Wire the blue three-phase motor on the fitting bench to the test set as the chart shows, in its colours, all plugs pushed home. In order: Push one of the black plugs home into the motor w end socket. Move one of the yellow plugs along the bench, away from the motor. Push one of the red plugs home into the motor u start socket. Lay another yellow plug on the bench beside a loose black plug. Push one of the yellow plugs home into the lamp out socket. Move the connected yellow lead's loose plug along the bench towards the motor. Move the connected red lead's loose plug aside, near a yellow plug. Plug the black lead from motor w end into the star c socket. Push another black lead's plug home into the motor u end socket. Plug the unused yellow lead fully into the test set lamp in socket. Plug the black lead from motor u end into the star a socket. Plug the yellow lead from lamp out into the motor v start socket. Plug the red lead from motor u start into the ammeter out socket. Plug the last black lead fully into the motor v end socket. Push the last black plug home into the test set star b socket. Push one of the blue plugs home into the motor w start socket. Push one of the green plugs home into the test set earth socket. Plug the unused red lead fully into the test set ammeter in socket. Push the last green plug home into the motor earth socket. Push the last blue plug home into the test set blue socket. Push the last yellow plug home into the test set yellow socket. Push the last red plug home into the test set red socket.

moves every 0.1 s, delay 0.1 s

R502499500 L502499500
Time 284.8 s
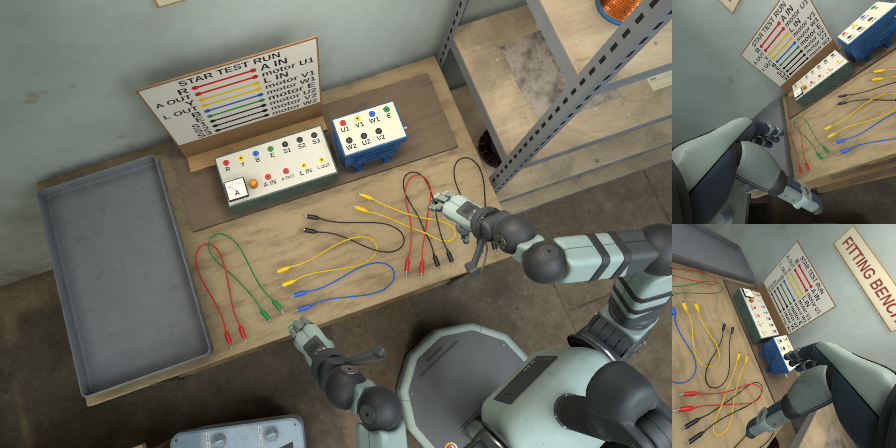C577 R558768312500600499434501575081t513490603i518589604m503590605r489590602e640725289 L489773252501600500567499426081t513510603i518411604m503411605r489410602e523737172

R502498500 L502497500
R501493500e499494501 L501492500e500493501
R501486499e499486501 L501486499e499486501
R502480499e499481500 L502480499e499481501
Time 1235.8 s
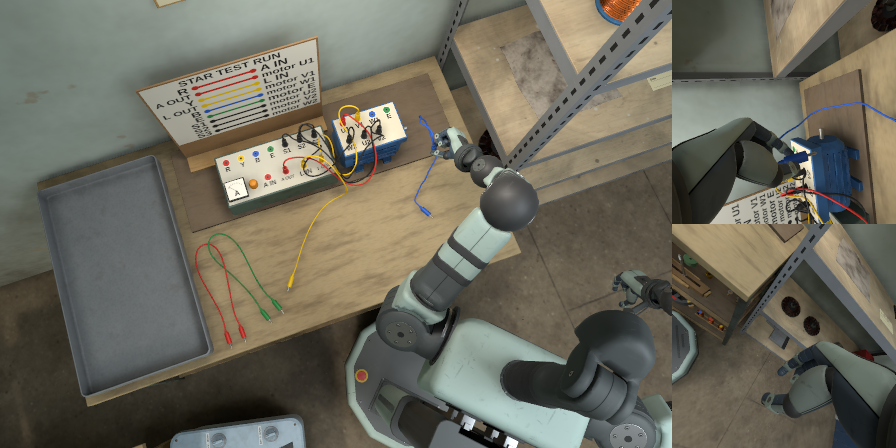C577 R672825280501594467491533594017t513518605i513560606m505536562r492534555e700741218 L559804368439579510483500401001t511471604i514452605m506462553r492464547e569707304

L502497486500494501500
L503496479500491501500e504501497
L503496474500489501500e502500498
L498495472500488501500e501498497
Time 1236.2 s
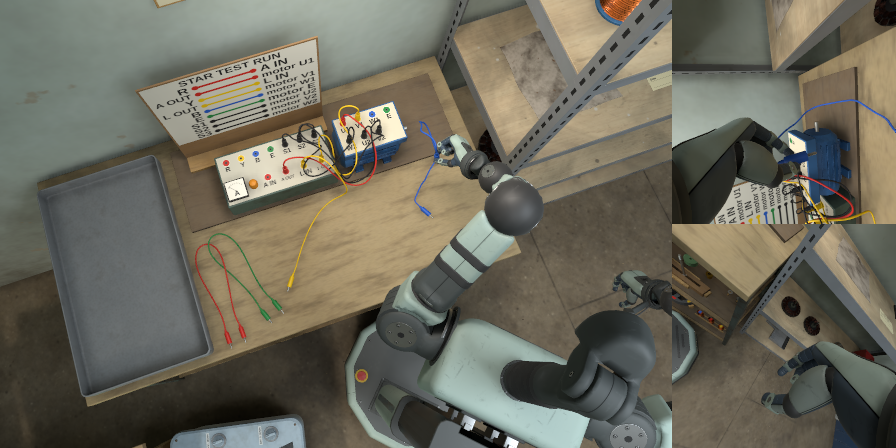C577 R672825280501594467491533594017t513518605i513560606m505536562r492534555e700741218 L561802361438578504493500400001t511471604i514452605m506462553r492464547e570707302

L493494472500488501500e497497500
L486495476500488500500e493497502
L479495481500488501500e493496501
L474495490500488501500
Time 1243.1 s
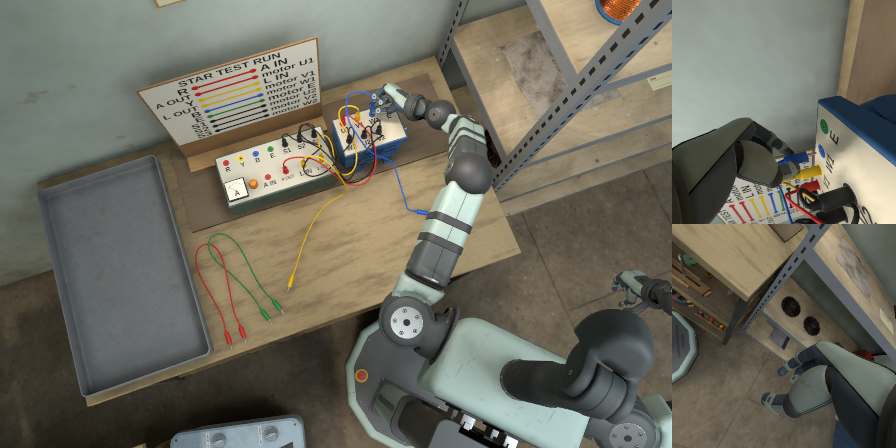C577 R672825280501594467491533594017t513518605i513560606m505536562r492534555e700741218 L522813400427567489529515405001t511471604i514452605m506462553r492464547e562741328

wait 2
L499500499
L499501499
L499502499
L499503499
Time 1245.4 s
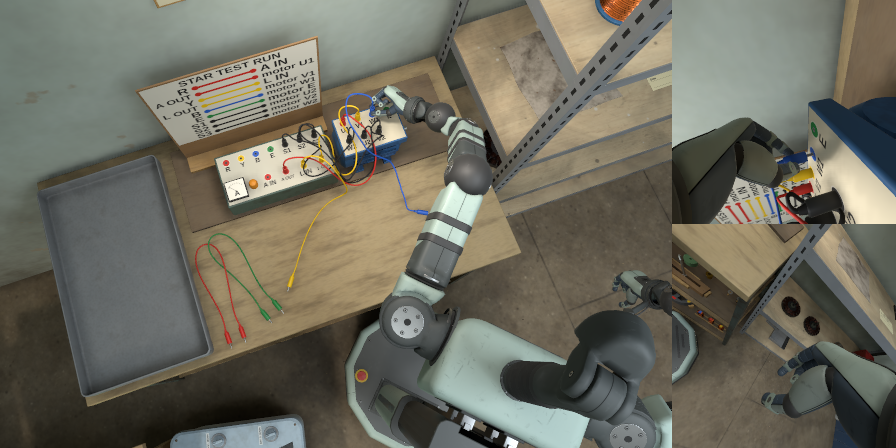C577 R672825280501594467491533594017t513518605i513560606m505536562r492534555e700741218 L522816400426567489529516406001t510470604i514452605m506462553r492464547e563744328

L502503499
L501503497
L500503496
L498503496
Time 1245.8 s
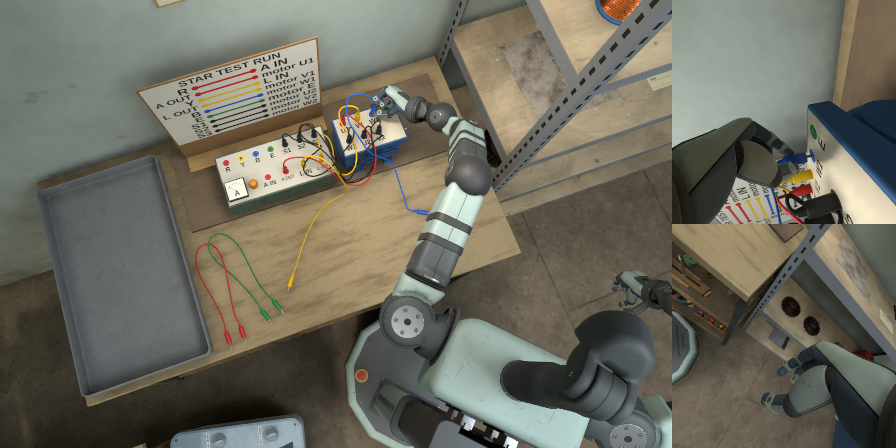C577 R672825280501594467491533594017t513518605i513560606m505536562r492534555e700741218 L523816400426567489529516406001t510470604i513451605m506462553r492464547e563745328

L497503497
L497503498499500499500
L497503500
hold
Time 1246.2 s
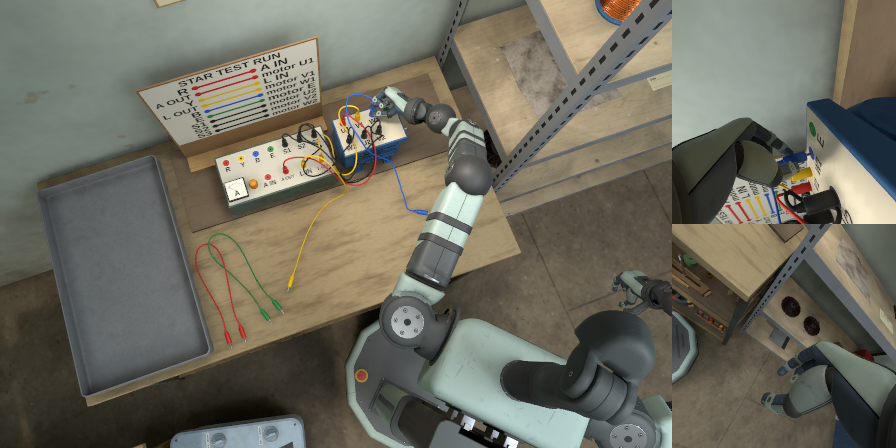C577 R672825280501594467491533594017t513518605i513560606m505536562r492534555e700741218 L522816400426567489529516406001t510470604i513451605m506462553r492464547e563744328

L499501501
hold
hold
hold
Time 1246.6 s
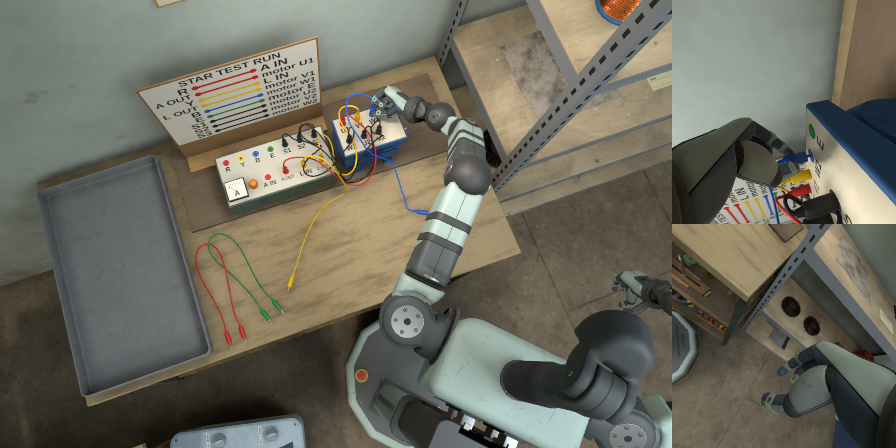C577 R672825280501594467491533594017t513518605i513560606m505536562r492534555e700741218 L522816400427567489529515405001t510470604i514451605m506462553r492464547e563745328

Lt504484494i503517493m500500501
L499499500499501500500t503492498i501508497m500502503r500502503
L498494500494505501500t502502500i499498500m500500505r500501504
L497489499490509501500t502506500i498494500m500500506r500503506
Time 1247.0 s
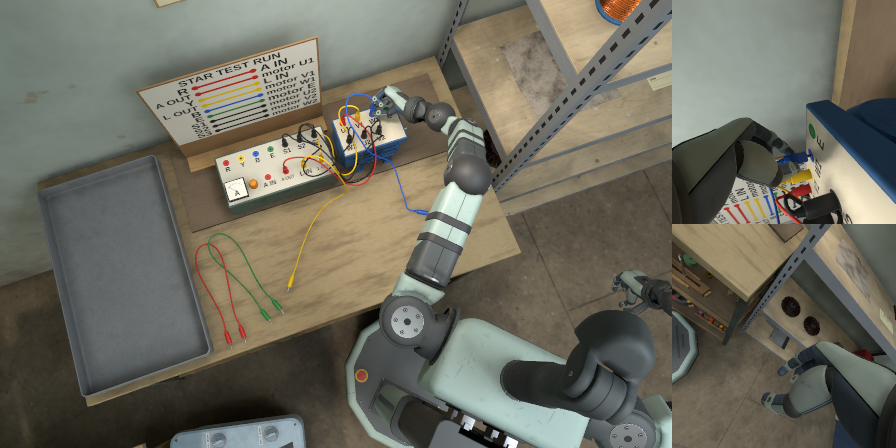C577 R672825280501594467491533594017t513518605i513560606m505536562r492534555e700741218 L523816401427567489528515405001t510470604i514451605m506463554r492464547e563745328

L497488499492508500500t502506500i499494500m500500505r500502506
L498491499495504500500m500499503r500501505
L498496499t500502500i500499500m500500502
Lm500500502
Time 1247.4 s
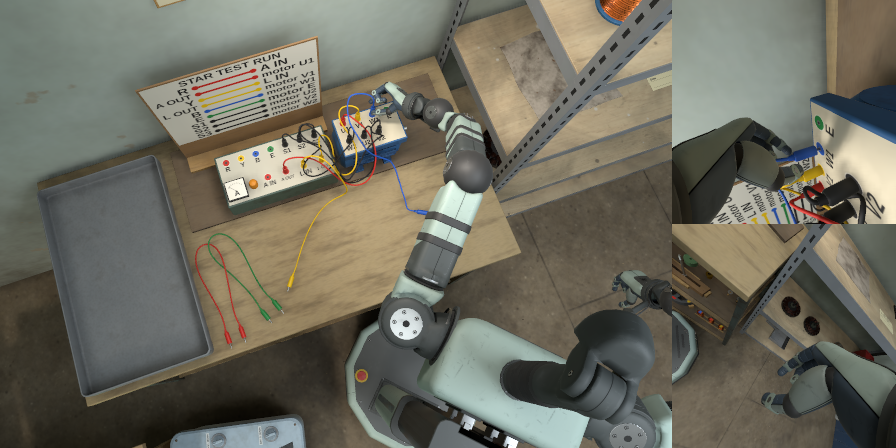C577 R672825280501594467491533594017t513518605i513560606m505536562r492534555e700741218 L522812400425565488518503402010t513476604i513445605m506463560r492467555e561738328

hold
L499499499t500497500i500503500
Lt500496500i500504500
Li500504500
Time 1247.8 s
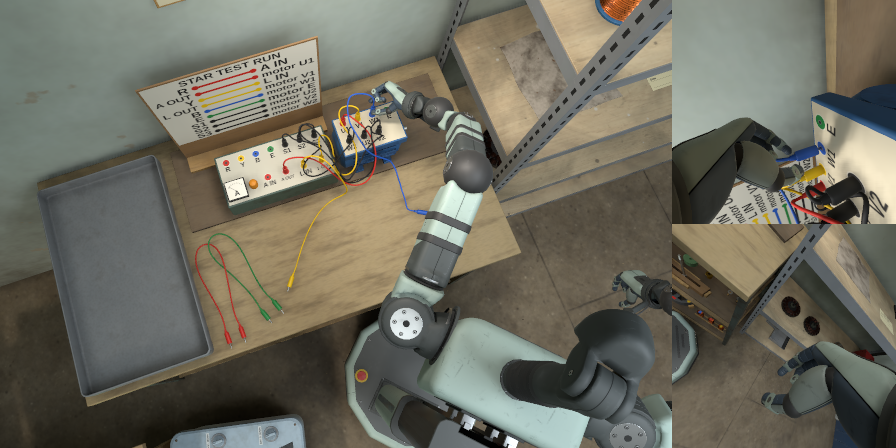C577 R672825280501594467491533594017t513518605i513560606m505536562r492534555e700741218 L522812401425565488518503402010t513476604i513445605m506463562r492466556e561738328

Lt500497500i501505500
Lt500497500i501505500
Li501505500
Lt499497500i500505500
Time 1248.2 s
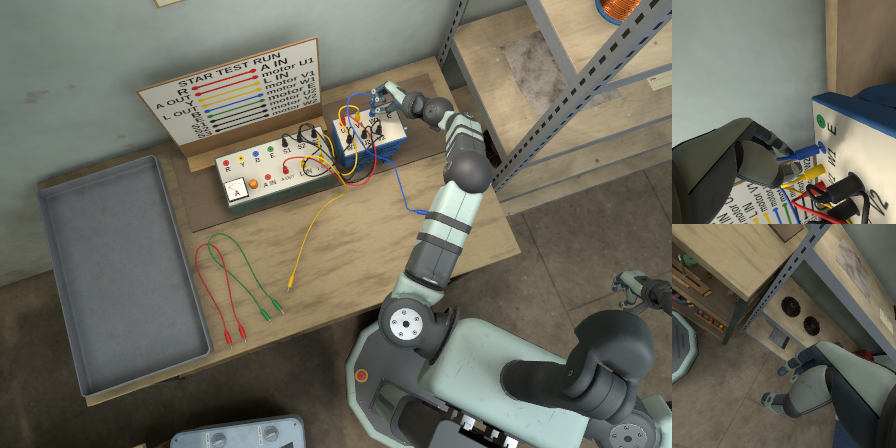C577 R672825280501594467491533594017t513518605i513560606m505536562r492534555e700741218 L522812401425565488518503402003t513472604i514451605m506463562r492466556e561738328

Lt499497501i500505500
Lt500497500
Lt500496500
Lt501498499i501503499
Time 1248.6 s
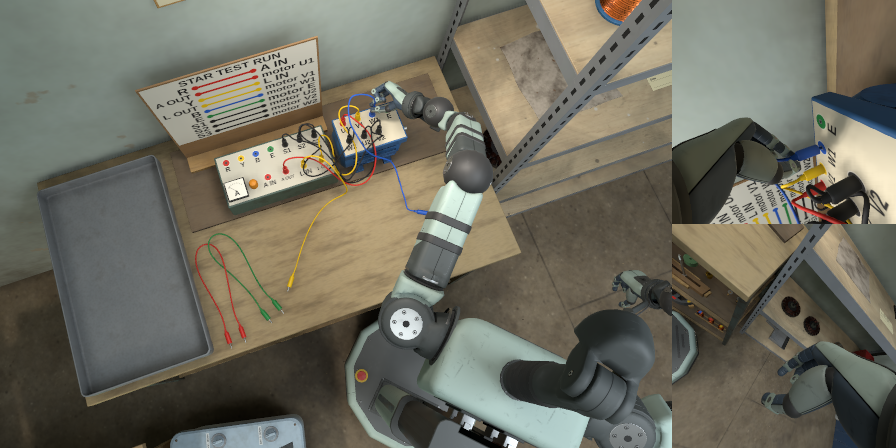C577 R672825280501594467491533594017t513518605i513560606m505536562r492534555e700741218 L522812401425565488518503402000t512469605i514455606m506463562r492466556e561738328

Lt501493498i501508497m500500499r500500499
Lt501492498i502509497m500500497r500500497
hold
Lt501493498m500500497
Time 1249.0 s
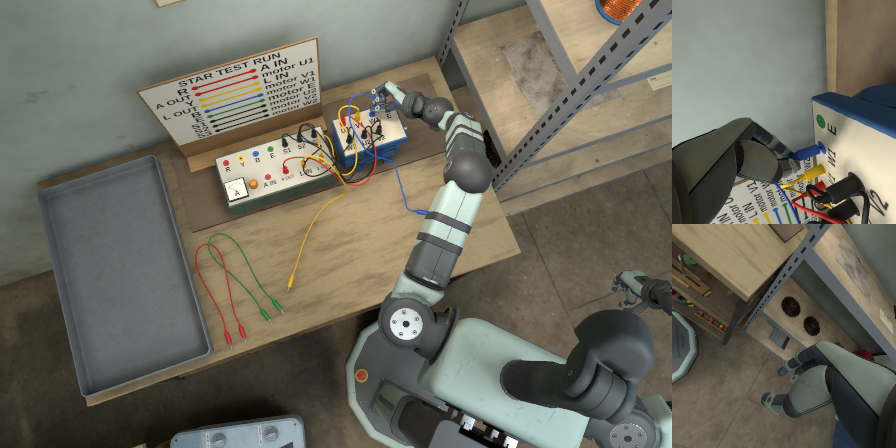C577 R672825280501594467491533594017t513518605i513560606m505536562r492534555e700741218 L522812401425565488518503402000t512468604i514458605m506463561r492466555e561738328

Li501508497m500500497r500500498
Lt501492497r500500498
Li501509497m500500497r500500498
Lr500500498
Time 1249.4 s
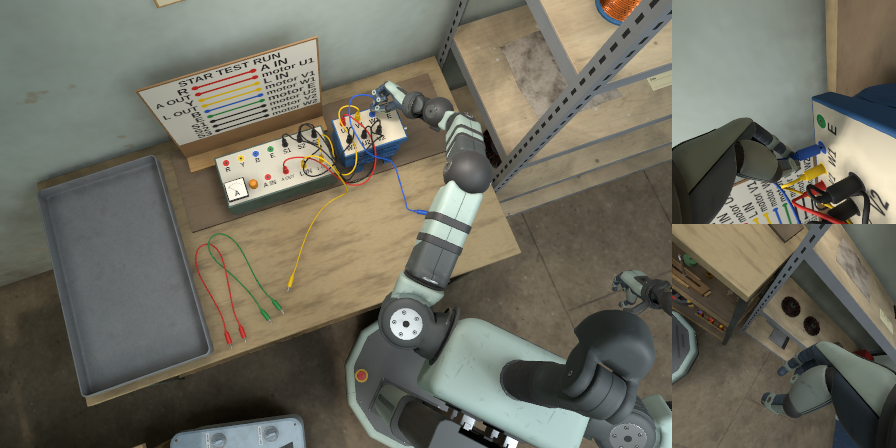C577 R672825280501594467491533594017t513518605i513560606m505536562r492534555e700741218 L522812401425565488518503402000t513468604i515458605m506463557r492466551e561738328

Lt501491497m500500498r500500498
Li501509496m500500498r500499498
Lt501492497i500507497m500500499r500500499
Lt501498499i500499500m500500503r500500502
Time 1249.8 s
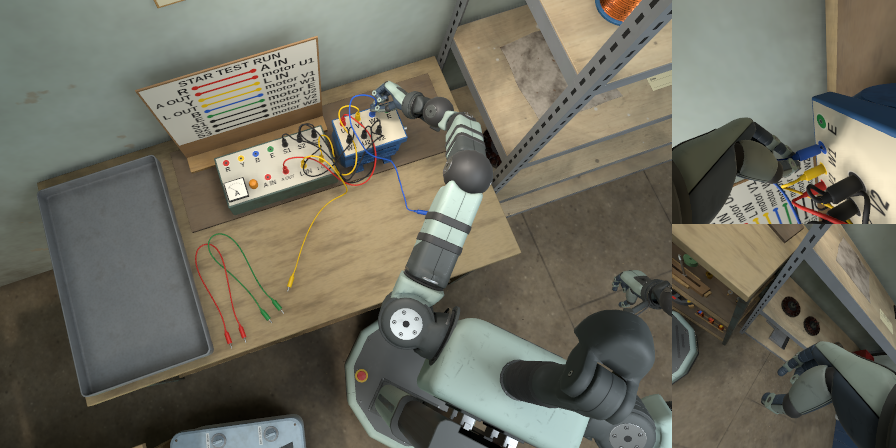C577 R672825280501594467491533594017t513518605i513560606m505536562r492534555e700741218 L522812401425565488518503402000t512468604i516459605m506463554r492466549e561738328

Lt501506500i499490501m500501506r500501505
Lt501508500i498487500m500500508
Lt500509501i498487500r500500504
Lt500504501i498493500
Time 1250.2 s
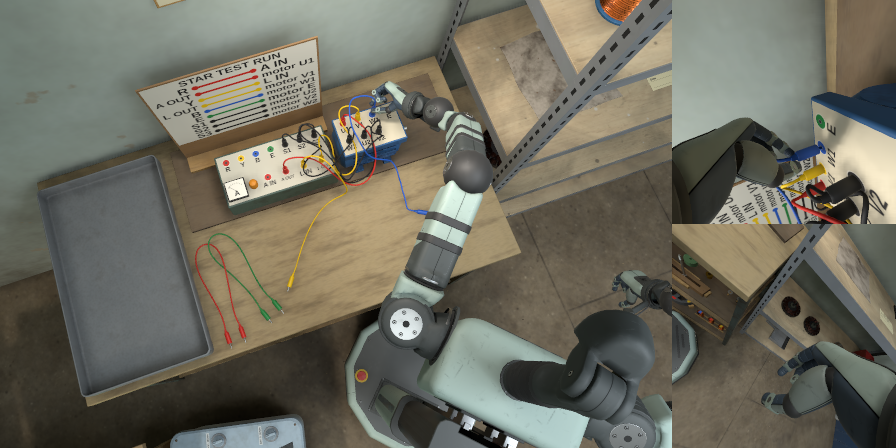C577 R672825280501594467491533594017t513518605i513560606m505536562r492534555e700741218 L522812401425565488518503402004t513473604i514450605m506464561r492467553e561738328

Li499498500
hold
L500499499i500501500
L501499499
L501500499t500494499i500503500
